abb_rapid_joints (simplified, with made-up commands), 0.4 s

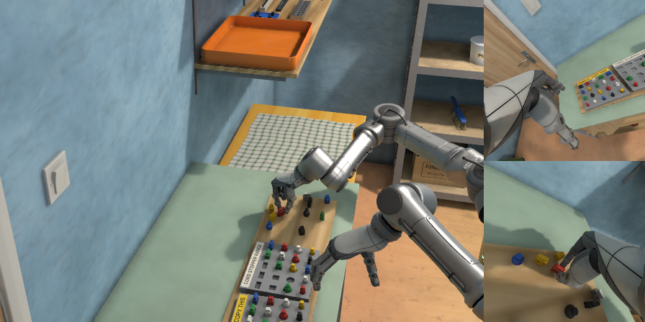R joints 71 74 -72 118 55 -91 106, 652 -372 36, 0 0 -100, 71 -71 0, 3, tips 16 36 134, 17 63 136, 7 47 80, -11 43 71. L joints 105 82 -67 106 -88 85 -131, 549 246 279, 0 0 -100, -100 0 0, 104, tips 9 10 133, 25 -112 135, 6 -113 135, -11 -113 131. Torso joints 501. Base. Camera 751 1284 1164, 2 -86 -50, -100 -2 1
T_ROB_R: MoveAbsJ [71.3,74.3,-72.1,117.9,54.8,-91.3,105.8], v10, fine, tool0;
T_ROB_R: g_MoveTo 3.1;
T_ROB_R: Set_thumb [16.1,35.9,134.1];
T_ROB_R: Set_index [17.5,63.1,135.8];
T_ROB_R: Set_middle [6.8,47.3,80.2];
T_ROB_R: Set_ring [-10.8,43.4,71.4];
T_ROB_L: MoveAbsJ [104.8,82.2,-67.2,106.1,-88.5,85.3,-130.7], v10, fine, tool0;
T_ROB_L: g_MoveTo 103.7;
T_ROB_L: Set_thumb [8.8,9.9,133.1];
T_ROB_L: Set_index [24.9,-112.5,134.8];
T_ROB_L: Set_middle [6.5,-112.6,135.3];
T_ROB_L: Set_ring [-11.4,-113.2,131.3];
Set_torso [501.3];
Set_base [0.0,0.0,0.0];

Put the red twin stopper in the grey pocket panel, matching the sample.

T_ROB_R: MoveAbsJ [72.6,74.7,-71.2,117.8,56.4,-92.3,104.8], v40, fine, tool0;
T_ROB_R: g_MoveTo 0.0;
T_ROB_R: Set_thumb [16.6,42.6,132.4];
T_ROB_R: Set_index [18.6,54.8,133.2];
T_ROB_R: Set_middle [6.8,47.3,77.7];
T_ROB_R: Set_ring [-10.8,43.4,69.4];
